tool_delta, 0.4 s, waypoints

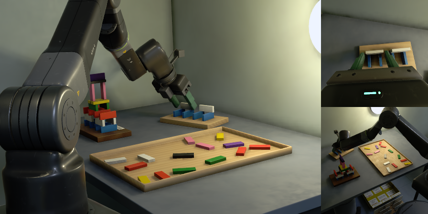R 59 340 1649, 41 78 46, 75 0 -66, 60. Camera 1194, -1 20 98, 100 5 0

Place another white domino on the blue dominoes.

R507503482500497500499
